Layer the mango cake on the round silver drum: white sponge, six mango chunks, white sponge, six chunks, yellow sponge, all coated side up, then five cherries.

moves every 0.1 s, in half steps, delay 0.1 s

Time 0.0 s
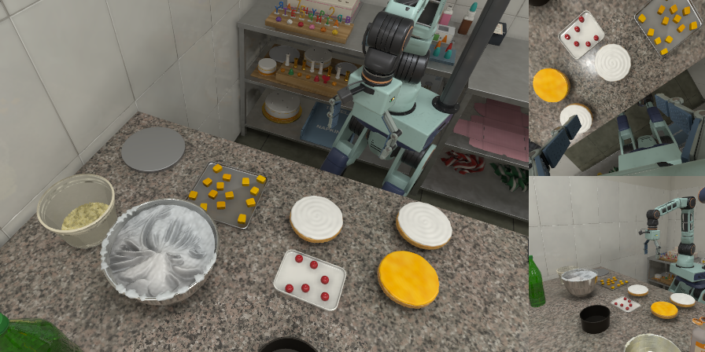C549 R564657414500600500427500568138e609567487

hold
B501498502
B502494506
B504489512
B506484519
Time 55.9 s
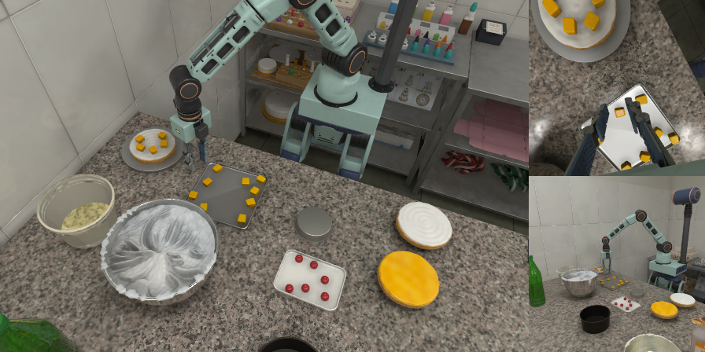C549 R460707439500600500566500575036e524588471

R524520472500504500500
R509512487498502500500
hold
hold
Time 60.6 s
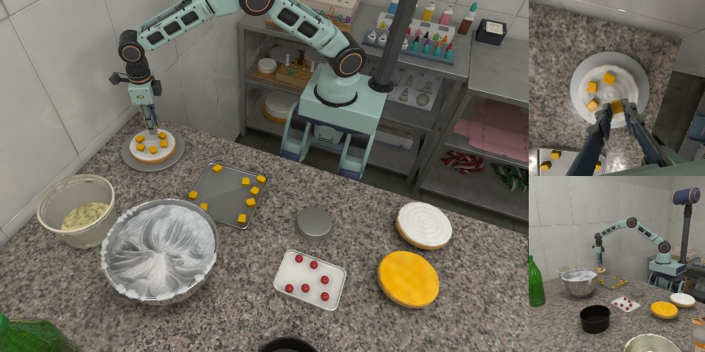C549 R417704476500600500488500599023e498604492

R481536517500490502500
R494538506500496502500
R500528500
R500516500
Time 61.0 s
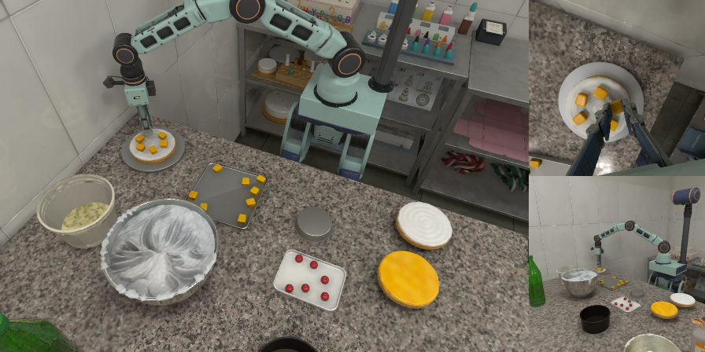C549 R412710480500600500479500598023e493610494

R500506500
R500502500
hold
hold
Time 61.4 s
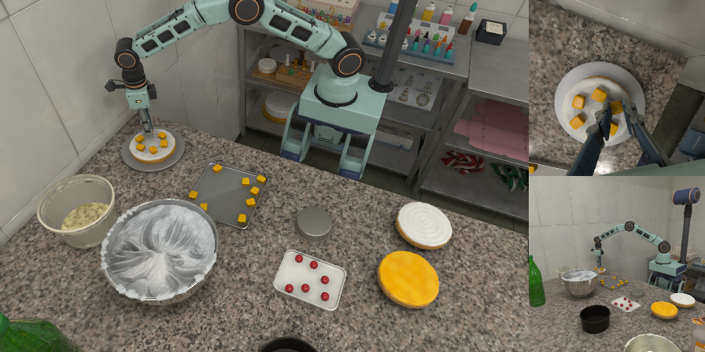C549 R412713480500600500479500598023e492611494

R500500500500500500510
hold
hold
hold
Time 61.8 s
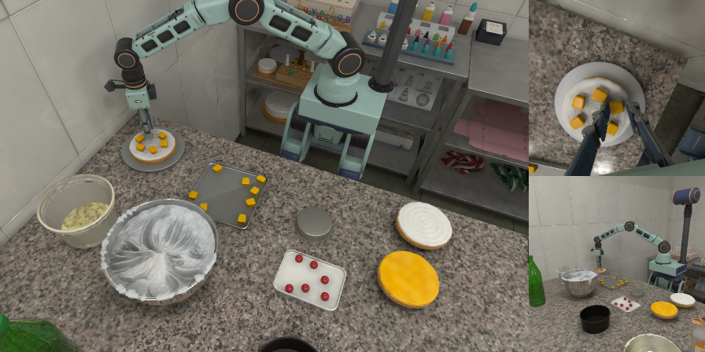C549 R412713480500600500479500598033e492611494

R500498500
R500486500
R502470498
R510454493500498498500
R521446487498494494500
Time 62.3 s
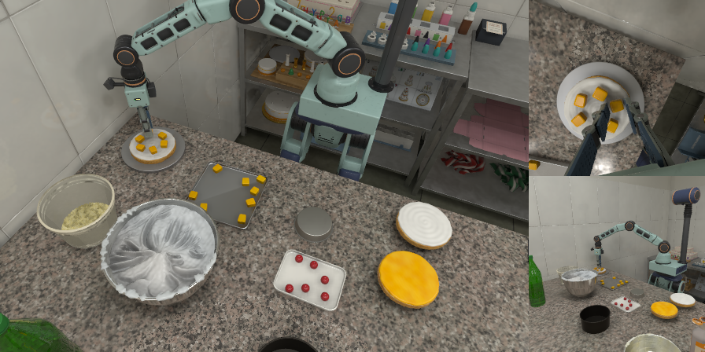C549 R412709480500600500479500598033e493609494

R543454475495490490500
R566470466493486486500
R583486455489482483500
R593498446487480481507
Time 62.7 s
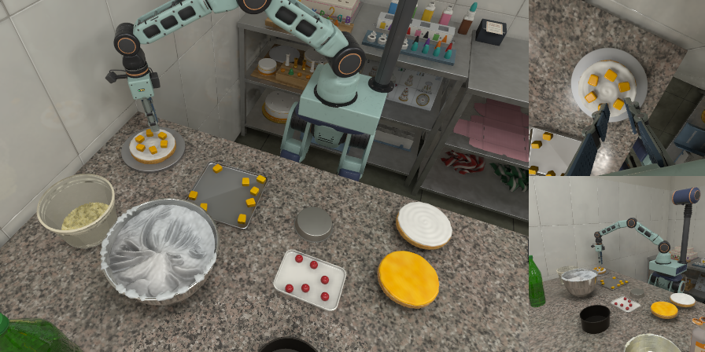C549 R421700475507600497472505596033e498602494

R599504446489478479500e518476505
R601504446489478479500
R599504446487478477500
R597504446487478479500
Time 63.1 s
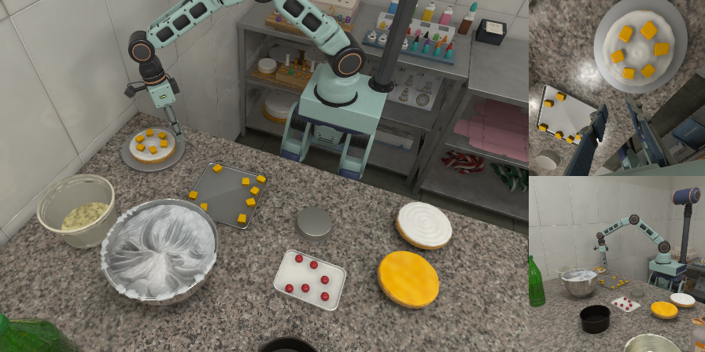C549 R443700464522597491458518589040e503596495

R599506444489478479500
R599504446489478479500
R601504446487478477500
R599504448487480477500
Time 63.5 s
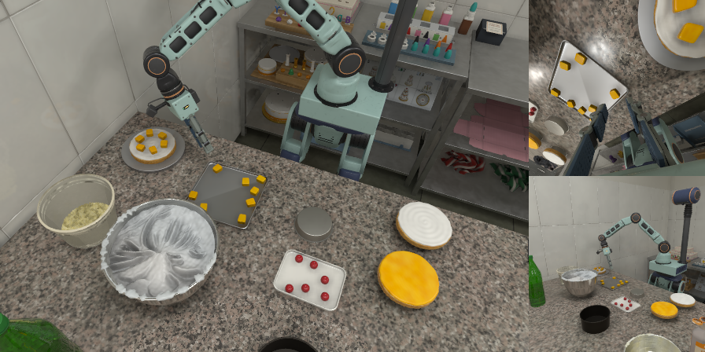C549 R465701452539591487448533579040e506593493

R599502446489480479500
R599502444489478479500
R599504446487478479500
R597504448487478479500
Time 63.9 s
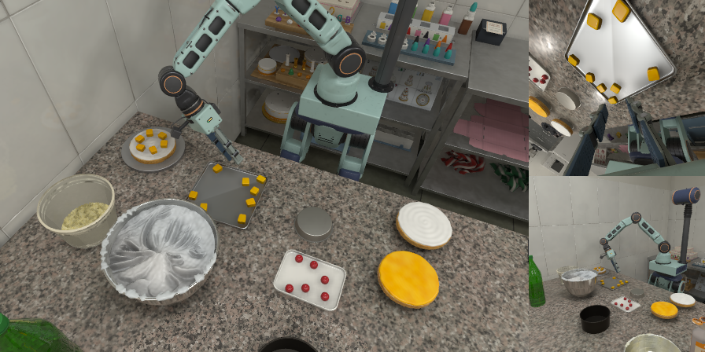C549 R487702440555583488442548566040e507594490

R599502446487478479500
R597504446489480479500e489520481
R597504448489480479500
R597502448487478479500
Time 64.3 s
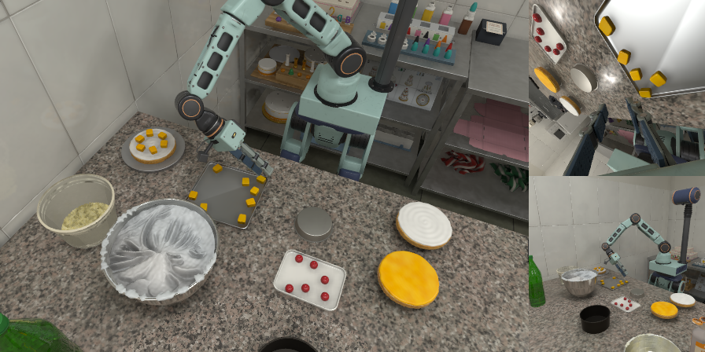C549 R509703428569572491441563551040e505597485

R597502448487478481500
R599504446487480481500
R599504446487480479500
R595504448489480479500
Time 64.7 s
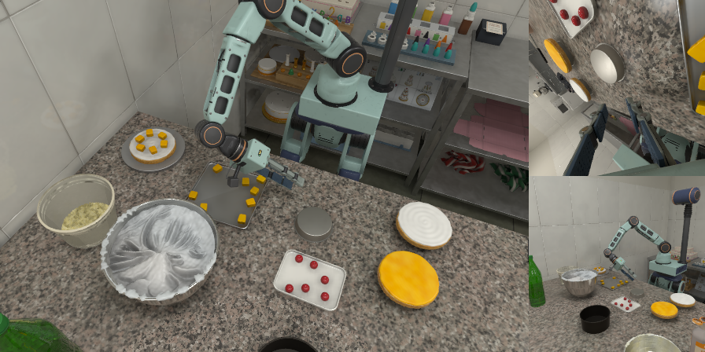C549 R531703417580560497445576535040e504603477

R597504446489478481500
R597504446487480481500
R597504448487480479500
R597504448487480479500
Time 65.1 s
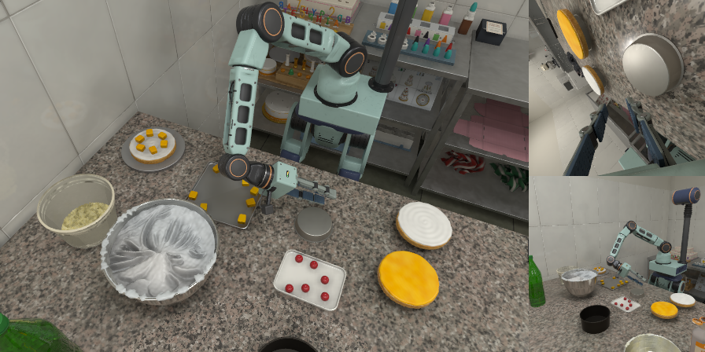C549 R552704405588547507453586519040e503613465

R599504448487480481500
R597504448487480481500
R593506450489480481500
R589510452489482483500
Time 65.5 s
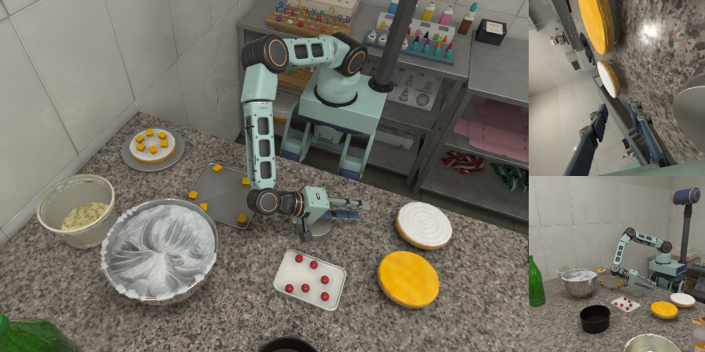C549 R574705394592534518465594504040e507627450

R572516464491486487500
R555522477493490488500
R531524488
R516520495498500498500
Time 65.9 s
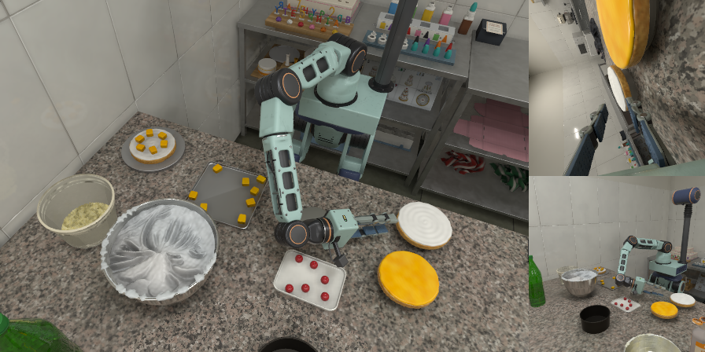C549 R590708386593525528476597494040e516641438

hold
hold
R498500500
hold
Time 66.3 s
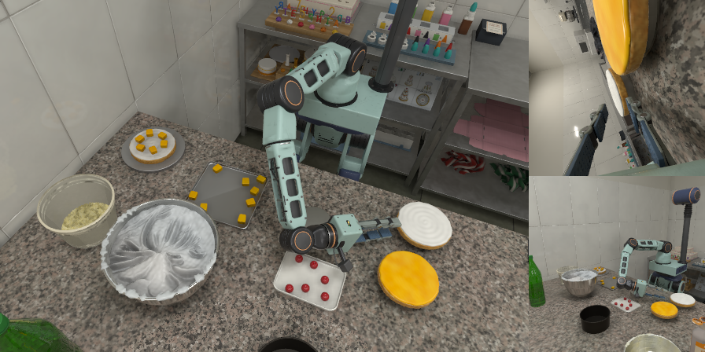C549 R592711386593524528477597493040e516644437

R502502500
R506506502
R514514503
R524522507
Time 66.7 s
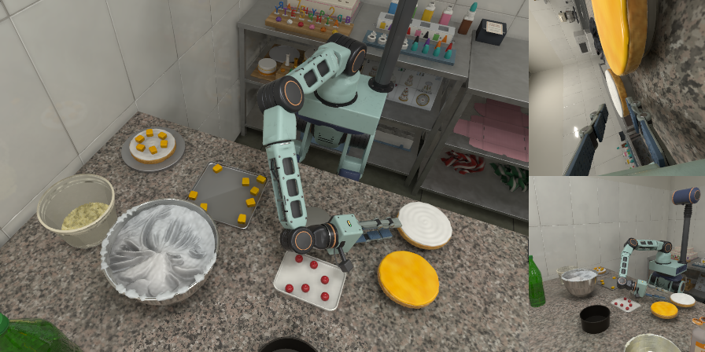C549 R593712386593524528477597493040e516644437

R533528508
R537522510
R539512510
R537504510
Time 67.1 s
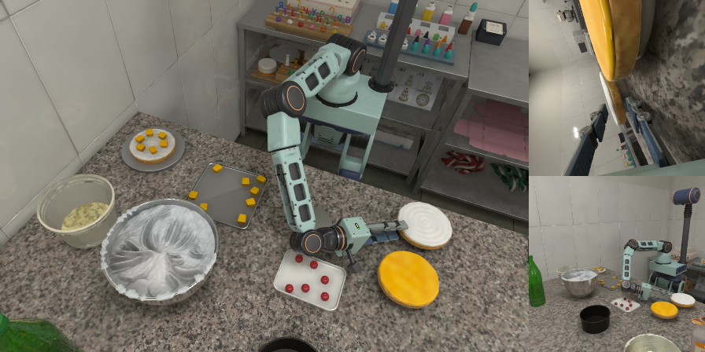C549 R601717388593524528477597493040e518647435

R535502510
R524500507
R514498505
R508500504
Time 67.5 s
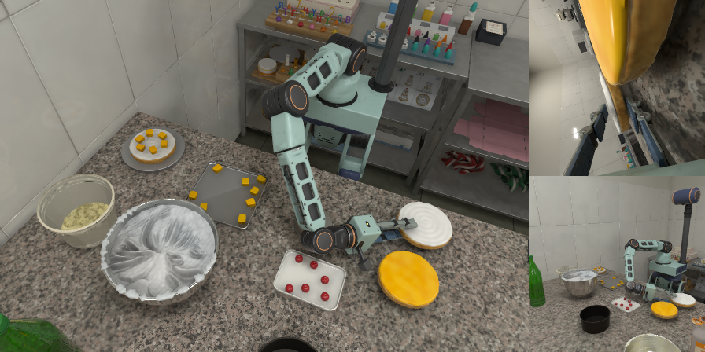C549 R607717389593524528477597493040e519646435

hold
R500500500
R500500500500500500477
hold
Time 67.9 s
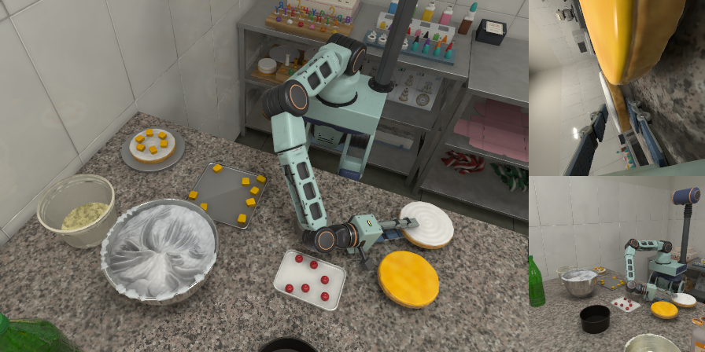C549 R608717390593524528477597493040e520645435

hold
hold
hold
hold
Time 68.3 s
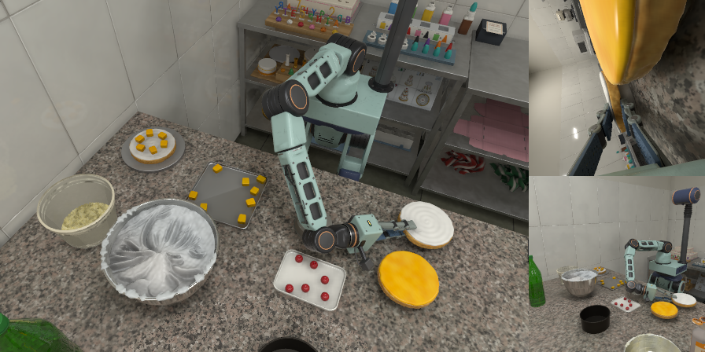C549 R608717390593524528477597493017e520645435

R500498500
R500490500500500504500
R502478500498500508500
R506462502495500512500
R510448503495500516500
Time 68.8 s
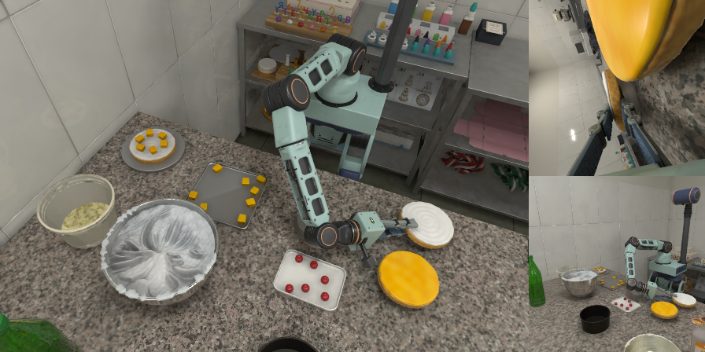C549 R608714390592528528473596492017e520642435

R518444505495500518500
R526446506493500520500
R533448508493500520500
R535448510495500520500
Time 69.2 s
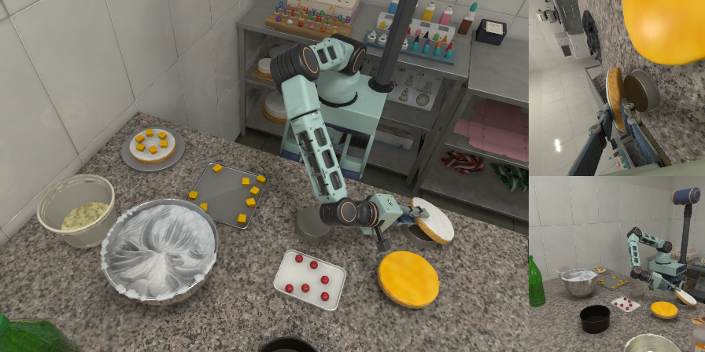C549 R613702391587543525459590488017e524623439

R533448510495500518500
R531444508495500516500
R522440505497498510500e526448524
R514436503498498506500e518458525
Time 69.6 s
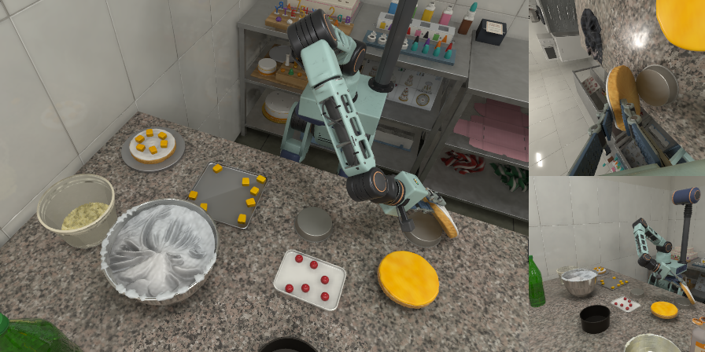C549 R620690393580555524447583484017e532607444

R502450500e511470519
R500464500500500500497e505482514
R500482498502500500496e498494506
hold
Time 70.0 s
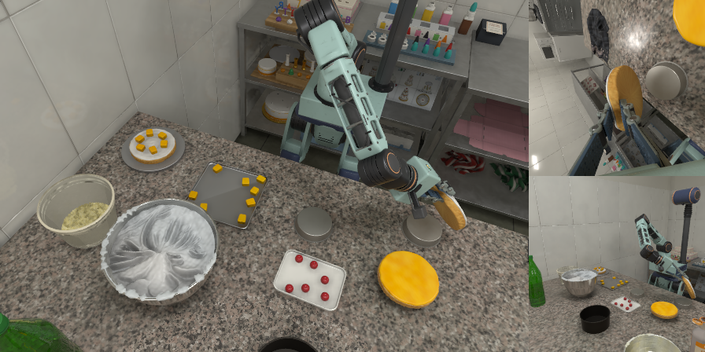C549 R621680394578558523445582484014e535599448

R500500500500500498500
hold
hold
hold
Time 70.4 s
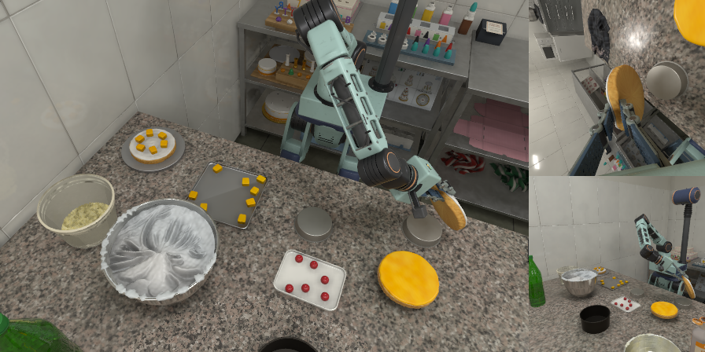C549 R621680394579557523445582484014e535599448

hold
hold
hold
hold
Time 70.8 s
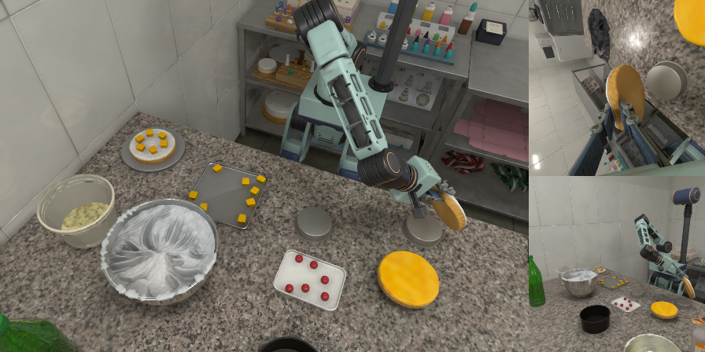C549 R621680394579557524445582484014e535599448

hold
hold
R490498503500504500500
R478498507500506500500
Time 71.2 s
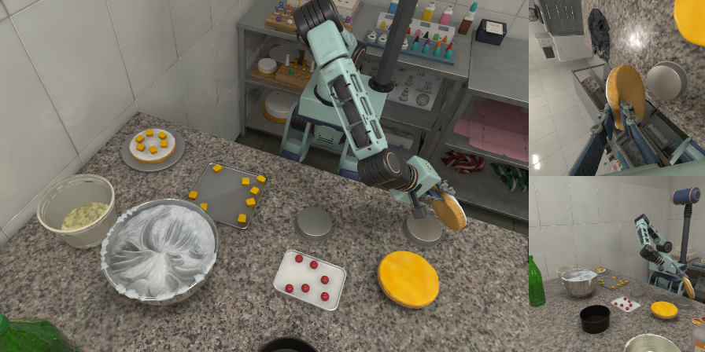C549 R621680394579557523445582484014e535599448

R463498512500510500500
R447498517500516500500
R429498524500522500500
R414496531500526500500
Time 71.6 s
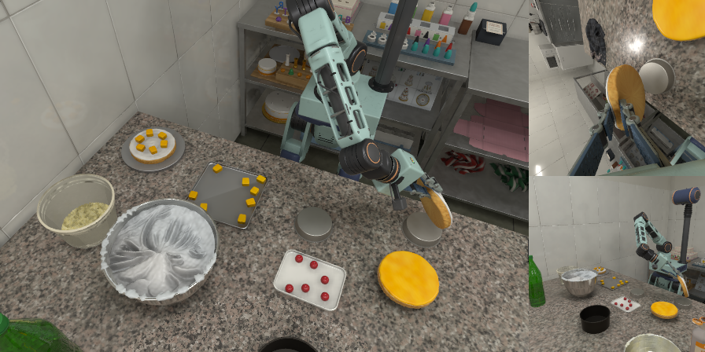C549 R611680397581557515444582490014e530595455

R404496534502528500500
R398496534502530500500
R396498534500530500500
R394498537500530500500
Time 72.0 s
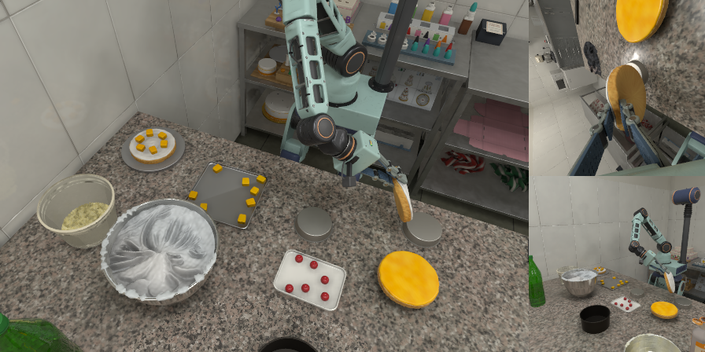C549 R590680404582558496443582503014e524587473

R396498536500530500500
R396498536502530500500
R396496536502530498500
R396498534500530498500
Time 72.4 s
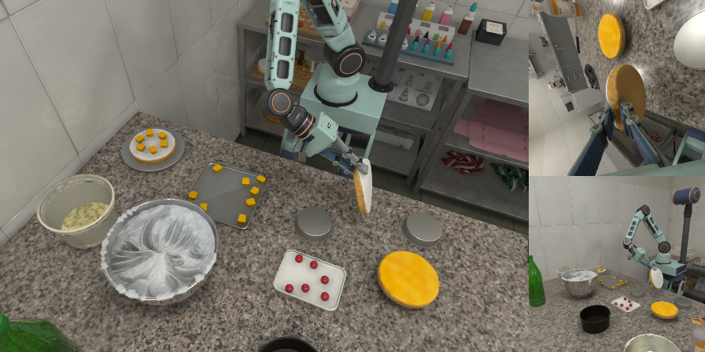C549 R566679412579557477445582516014e524581490

R394498537500530500500
R396498536502530500500
R394498535502532500500
R394498535500532500500
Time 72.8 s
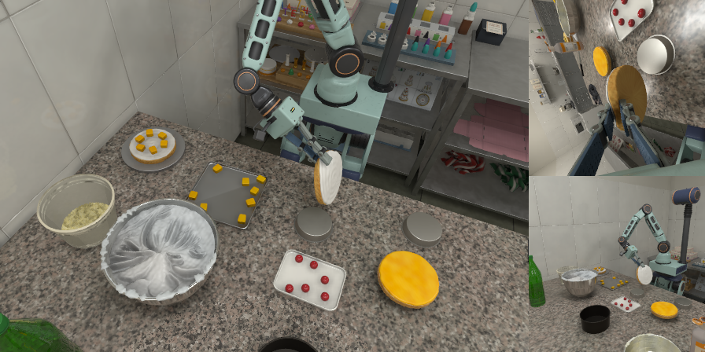C549 R543679419571557459451582529014e525578501

R396498534500530500500
R396498534500530502500e494504536
R394498537500530500500
R396498536500530500500
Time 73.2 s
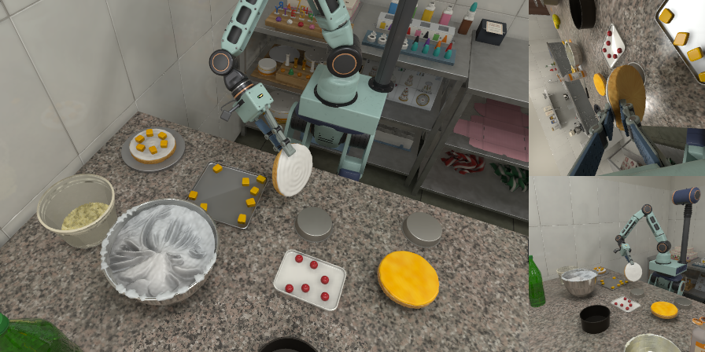C549 R519678427559557443459582540014e525578509

R396498534502532500500
R394498535502532500500
R392498537500532500500
R394500537500532502500
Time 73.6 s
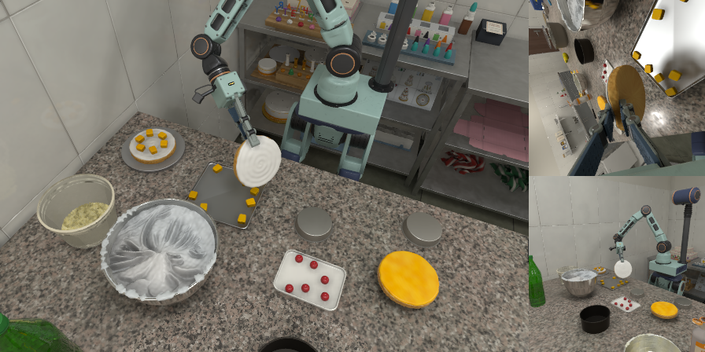C549 R496678435544557431470582549014e522579515

R394498537500532502500
R396498536500532500500
R394498537500534500500
R394498537500532500500e483516523
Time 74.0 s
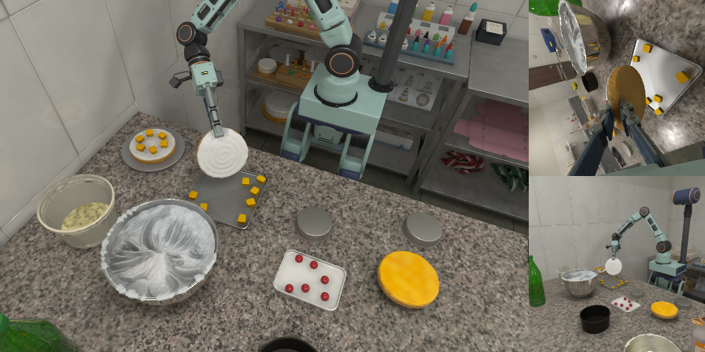C549 R472677443526558422483582555014e519582519

R396498536500532500500
R394498537500532502500
R394498537500532502500
R394498537500534502500
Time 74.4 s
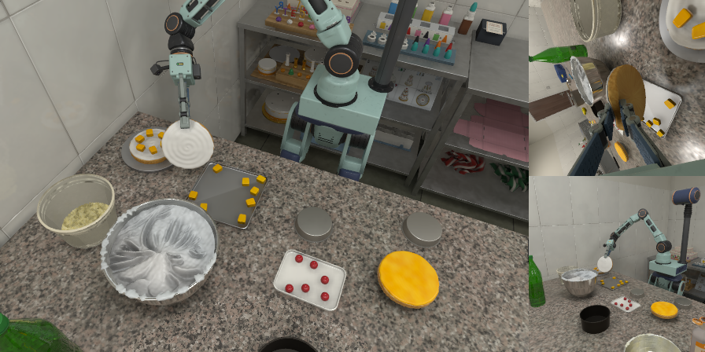C549 R449677450507558419496582558014e515586523

R396498536500532500500
R402500534500528500500
R414502529500524502500
R425502527500520502500
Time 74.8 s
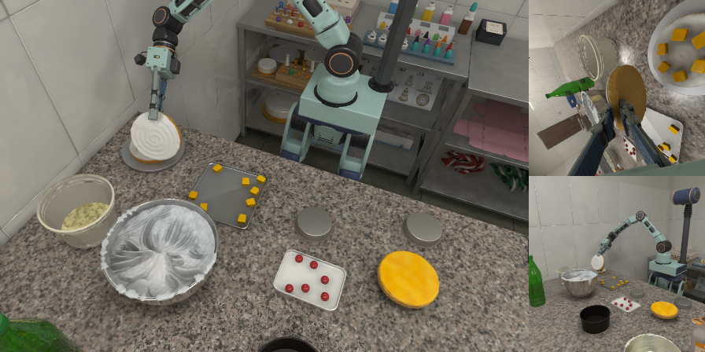C549 R426677458489558419509581557014e509591525

R445500519500514502500
R461500512500508502500
R476502507
R486502505
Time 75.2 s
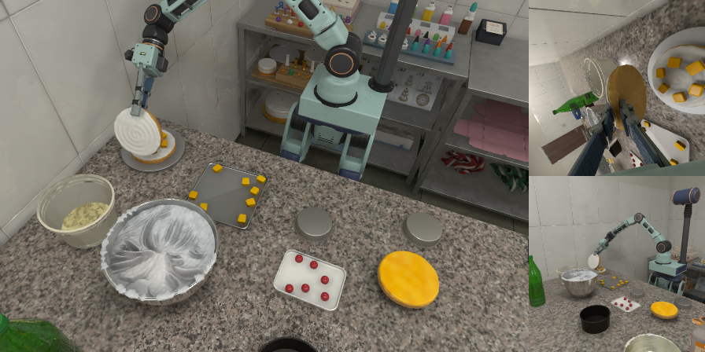C549 R415677462482558421513581556014e505595525

R494502502498502500500
hold
hold
hold
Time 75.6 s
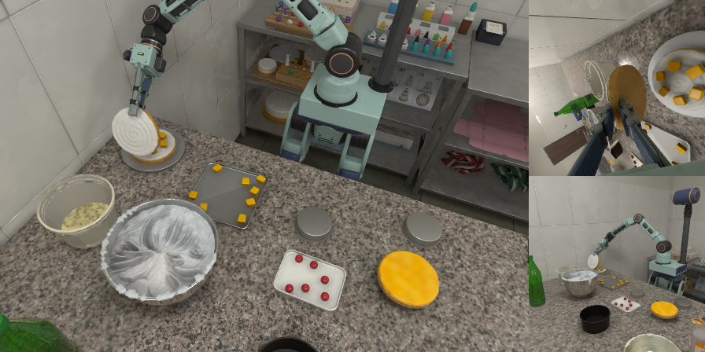C549 R414678462481557420514582556014e504596526

hold
hold
hold
R500502500
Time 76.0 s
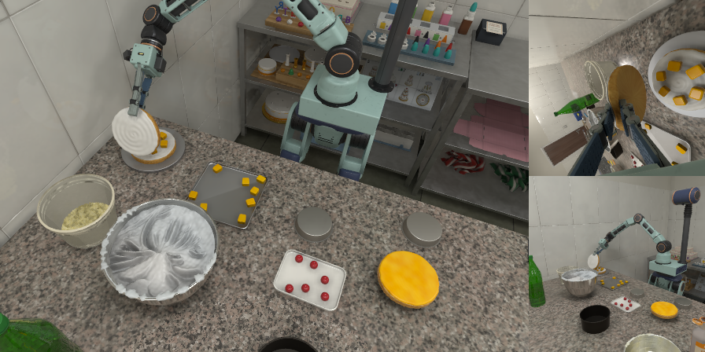C549 R414677462481557420514582556014e504596526

R500508500
R500516500
R500524502
R503526512498500502500
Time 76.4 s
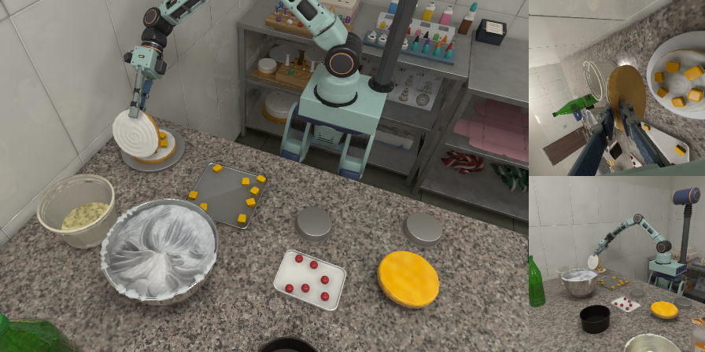C549 R414680462481557420514582556014e503597526

R505528522494500502500
R508526534492500502500
R511526541490500503500
R511526543490500503500
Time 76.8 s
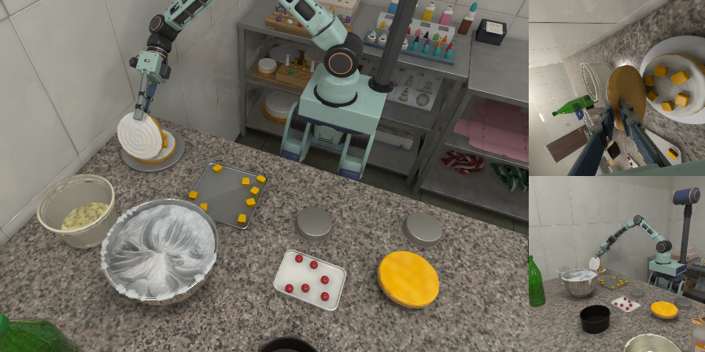C549 R415686468480554418512584552014e502600530

R511530543490500503500
R511534543488500503500
R511538541488500503500e493538549
R510544537490498503500
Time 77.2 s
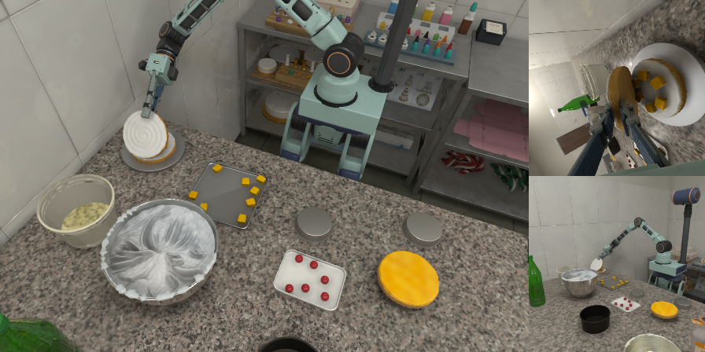C549 R417693478479546414511589545014e501605539

R508544532490498503500
R508544526488500501500
R507542522490502501500
R505538516492500502500
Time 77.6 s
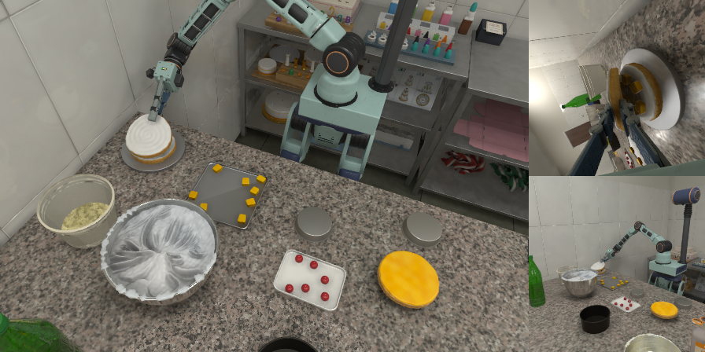C549 R419703484479539410509592537014e498615548

R503530512494500502500
R500522508
R502514504498500500500
hold
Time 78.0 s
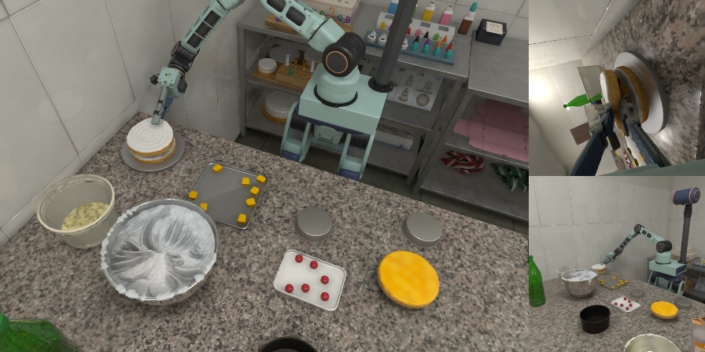C549 R419709487478535409508594534014e497622552

hold
hold
R500500500
R500500500500500500516
hold
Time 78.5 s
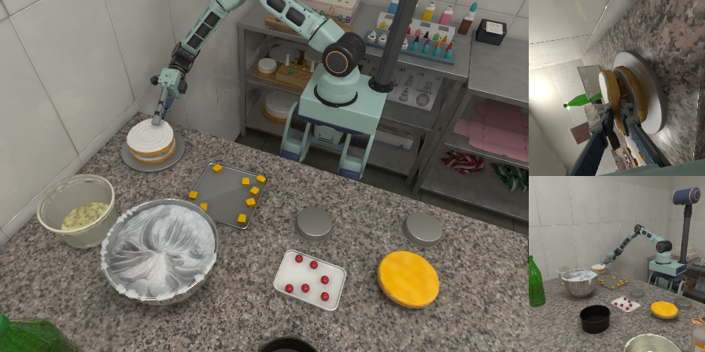C549 R419709487478534409508594533014e496623552

R500500500
hold
R500500502
R502500508
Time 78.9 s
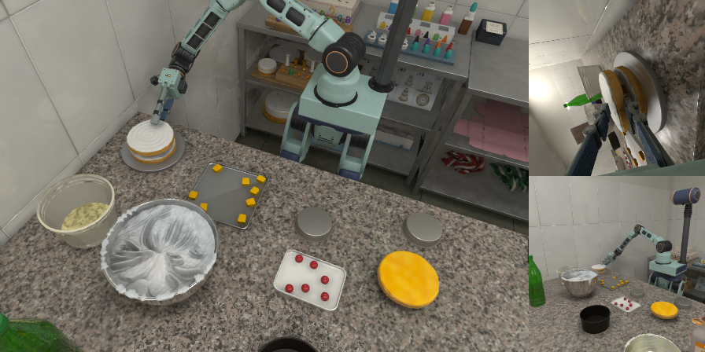C549 R419709487478534409508594533030e496623552

R503500518
R508496532502500500500
R512490539504500500500
R520476533510500497500
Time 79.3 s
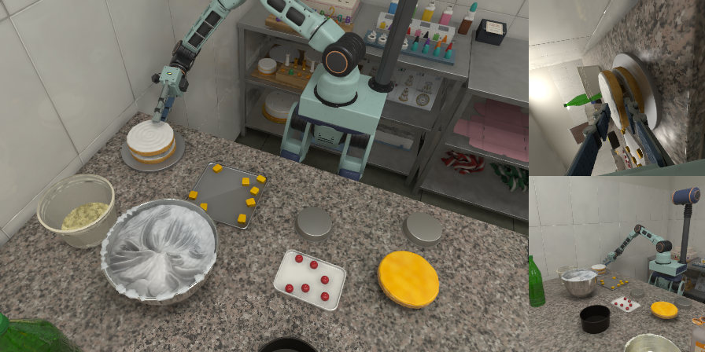C549 R420709491478535409508594534030e498623553

R529466516518498497500
R549466483528494496500
R565474454534494494500
R574484435538494494500
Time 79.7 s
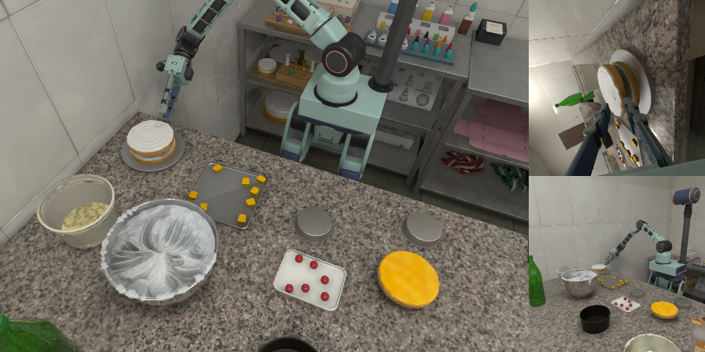C549 R427703494480547414509588546030e504609550

R580492429538492496506
R582500427538490496500
R582506427538492494500
R580510429538492494500
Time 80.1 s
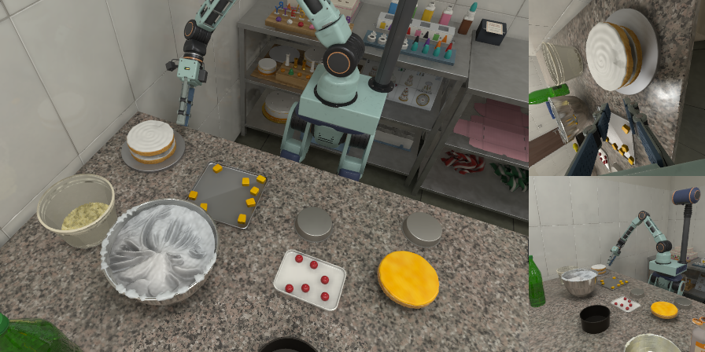C549 R445701479486570430508571570030e514588532

R580510427538492494500
R580510427538492494500
R580512429538492496500
R582512427538492496500
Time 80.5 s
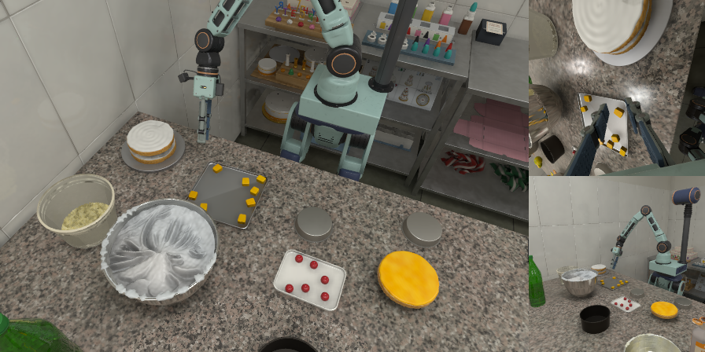C549 R463703463492587452507548587036e525578512

R582512427538492494500
R582512427538492494500
R578512427536492496500
R572514435534494496500
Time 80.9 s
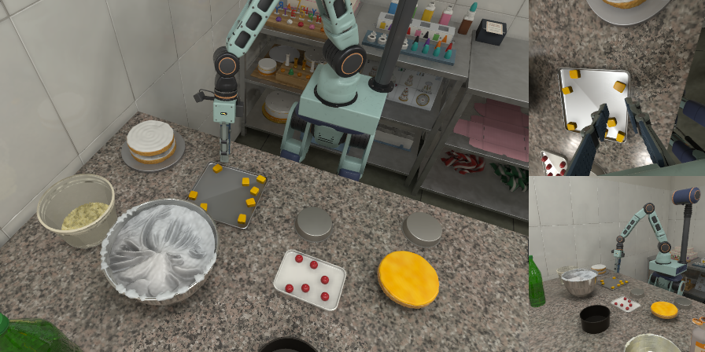C549 R481706447497598479502522598036e535574493

R561518446528496496500
R540520466518496497500e497516458
R519516483508498498500
R506510496
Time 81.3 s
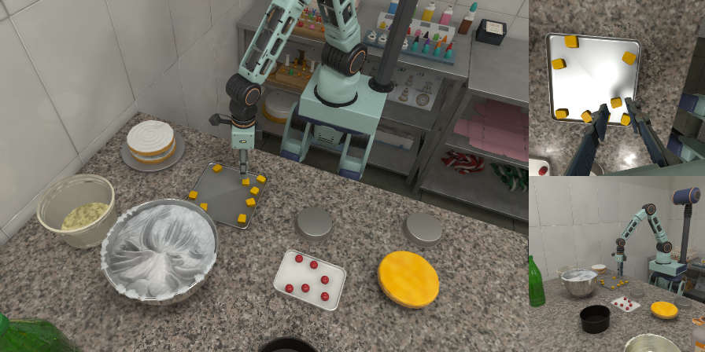C549 R494710436499600499498501600036e538577479

hold
R502500498500500500500
hold
R500500500
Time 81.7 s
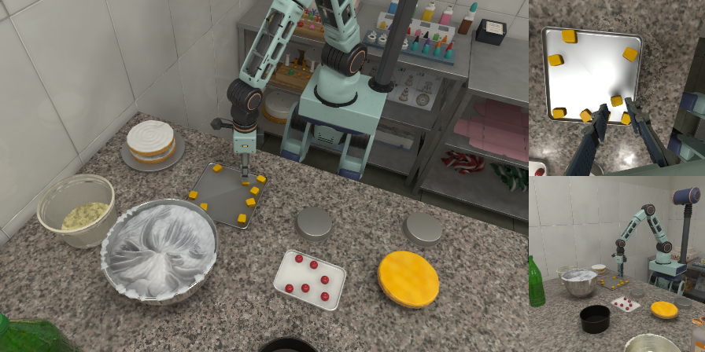C549 R494711435500600500498500600036e537578478

R500502500
R500510500
R500520500500498500500
R500532500
